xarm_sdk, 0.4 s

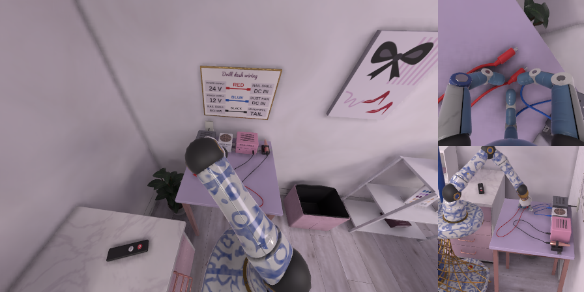R 519 293 7, 19 45 -87, 96 8 25, 24, tips 0 -20 132, 18 10 132, -17 10 132. Base. Head 4 46. Camera 21 156 743, 70 4 -72, 6 -100 0
arm.set_servo_cartesian([518.6, 292.6, 6.5, 163.8, -25.0, 101.8])
arm.set_gripper_position(143)
arm.move_thumb(0.0, -19.7, 132.3)
arm.move_index(17.6, 9.6, 132.3)
arm.move_middle(-17.4, 9.9, 132.3)
base.move(0.0, 0.0, 0.0)
head.move(3.6, 45.8)

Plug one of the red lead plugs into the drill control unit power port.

arm.set_servo_cartesian([525.2, 308.6, 6.9, 163.7, -25.0, 101.9])
arm.set_gripper_position(118)
arm.move_thumb(0.0, -16.4, 132.9)
arm.move_index(14.6, 8.6, 132.3)
arm.move_middle(-14.4, 8.9, 132.3)
base.move(0.2, 0.0, 0.0)
